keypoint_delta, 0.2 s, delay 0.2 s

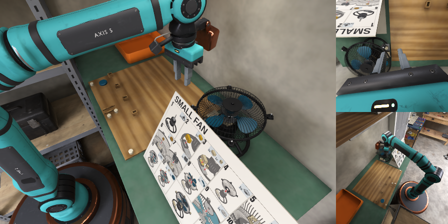R 30 367 472, 0 100 0, -67 0 74, 32. Base. Camera 637, -3 74 67, 100 5 0

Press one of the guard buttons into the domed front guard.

R426530486514501522487500482 B500500500
